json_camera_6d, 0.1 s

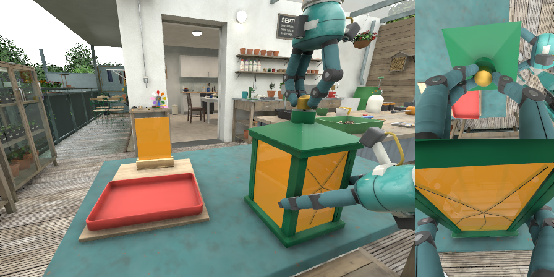R 209 104 328, -27 34 90, 94 -10 32, 126, tips 0 -78 143, 12 73 146, -12 70 147. L 187 -75 334, 0 96 29, 19 28 -94, 18, tips 0 18 145, 12 -17 146, -12 -17 146. Base. Head 29 16. Camera 278, 0 -96 -28
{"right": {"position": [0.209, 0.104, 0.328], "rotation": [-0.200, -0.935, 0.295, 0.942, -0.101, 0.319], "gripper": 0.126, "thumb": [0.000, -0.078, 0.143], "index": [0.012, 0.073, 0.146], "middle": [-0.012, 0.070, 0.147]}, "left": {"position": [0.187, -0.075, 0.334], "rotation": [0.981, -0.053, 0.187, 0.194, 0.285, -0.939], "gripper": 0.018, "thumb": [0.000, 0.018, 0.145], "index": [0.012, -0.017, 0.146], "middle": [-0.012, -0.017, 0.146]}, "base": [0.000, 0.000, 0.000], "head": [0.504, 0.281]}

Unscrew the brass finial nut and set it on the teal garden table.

{"right": {"position": [0.209, 0.105, 0.328], "rotation": [-0.199, -0.934, 0.296, 0.943, -0.100, 0.318], "gripper": 0.118, "thumb": [0.000, -0.068, 0.147], "index": [0.012, 0.065, 0.148], "middle": [-0.012, 0.062, 0.150]}, "left": {"position": [0.187, -0.076, 0.334], "rotation": [0.769, -0.182, 0.613, 0.640, 0.222, -0.736], "gripper": 0.003, "thumb": [0.000, 0.004, 0.140], "index": [0.012, -0.007, 0.143], "middle": [-0.012, -0.008, 0.143]}, "base": [0.000, 0.000, 0.000], "head": [0.504, 0.281]}
